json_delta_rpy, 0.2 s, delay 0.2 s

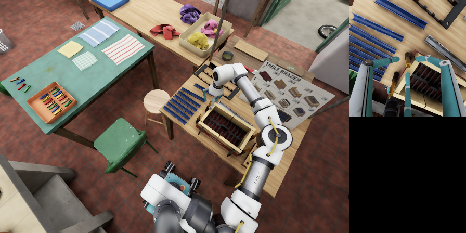R 635 85 119, 2 -1 -100, -13 -99 0, 55, tips 0 -34 199, 29 17 199, -30 17 199. Base. Camera 106 28 969, 34 22 -91, 53 -85 0

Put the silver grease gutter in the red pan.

{"arm": {"position": {"x": 8.2, "y": -22.3, "z": 22.4}, "rotation": {"roll": -0.2, "pitch": 0.6, "yaw": -11.5}}}
